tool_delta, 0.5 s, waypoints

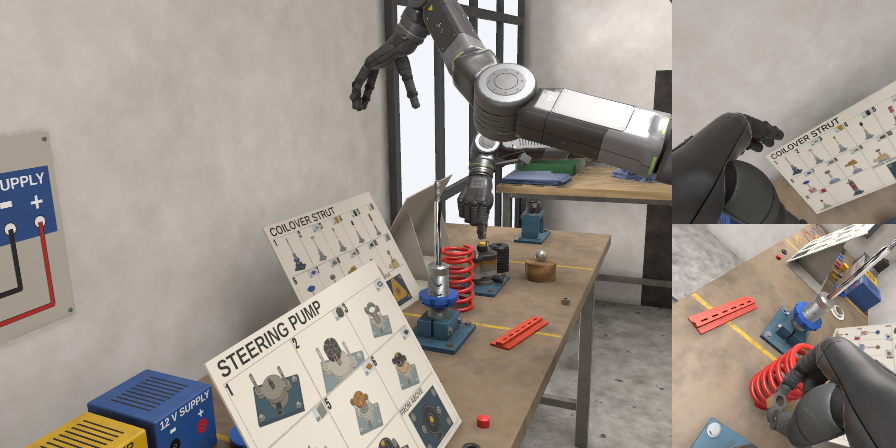R 339 397 1516, 0 100 -1, -41 -1 -91, 4, tips 15 34 124, 16 60 125, 7 45 62, -10 43 56, -22 42 51. L 103 65 1317, 0 100 0, 88 0 -47, 96, tips 15 12 123, 21 -106 124, 4 -106 125, -13 -107 122, -28 -104 102. Base. Camera 567, -1 23 97, 100 5 0

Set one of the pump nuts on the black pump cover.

R479459535501500489496t501513496i502487496m500500500r500500500l500500500 L500500500500500500500 B500500500
